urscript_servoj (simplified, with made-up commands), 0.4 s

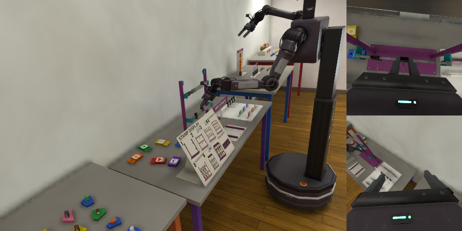R joints 116 60 -94 90 -59 23 83, 628 -223 582, 51 54 -66, 75 -66 4, 110. L joints 16 17 40 75 -47 -60 14, 569 529 189, 57 8 -82, 13 -99 0, 22. Torso joints 847. Base. Camera -366 1824 800, 64 -66 -39, -75 -65 -11
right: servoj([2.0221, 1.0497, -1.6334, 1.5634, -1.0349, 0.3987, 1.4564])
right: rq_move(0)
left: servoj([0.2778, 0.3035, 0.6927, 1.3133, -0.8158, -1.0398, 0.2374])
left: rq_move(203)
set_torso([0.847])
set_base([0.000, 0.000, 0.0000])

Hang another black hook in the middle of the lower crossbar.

left: servoj([0.2782, 0.3004, 0.6944, 1.3109, -0.8151, -1.0319, 0.2370])
left: rq_move(252)
set_base([0.000, 0.000, 0.0003])
